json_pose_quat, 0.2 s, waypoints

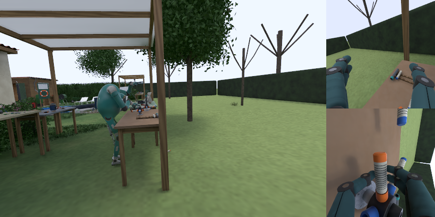R 430 50 837, 78 -15 -61, 61 -10 79, 20, tips 0 -18 144, 12 19 146, -12 18 146. L 448 19 1263, 54 -84 -7, -82 -51 -25, 126, tips 0 75 145, 12 -74 147, -12 -74 147. Base. Camera 116 -2588 1172, 26 96 -13, 96 -27 -4
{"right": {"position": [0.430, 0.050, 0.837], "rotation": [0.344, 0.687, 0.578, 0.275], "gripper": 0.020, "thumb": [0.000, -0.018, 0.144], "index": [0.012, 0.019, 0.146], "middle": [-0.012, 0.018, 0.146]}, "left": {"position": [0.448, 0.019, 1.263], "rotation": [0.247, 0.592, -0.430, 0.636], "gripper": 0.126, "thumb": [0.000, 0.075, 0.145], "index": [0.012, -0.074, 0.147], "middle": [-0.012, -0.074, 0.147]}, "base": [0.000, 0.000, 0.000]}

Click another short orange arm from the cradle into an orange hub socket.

{"right": {"position": [0.431, 0.054, 0.837], "rotation": [0.343, 0.687, 0.578, 0.277], "gripper": 0.017, "thumb": [0.000, -0.019, 0.144], "middle": [-0.012, 0.019, 0.146]}, "left": {"position": [0.448, 0.020, 1.263]}}
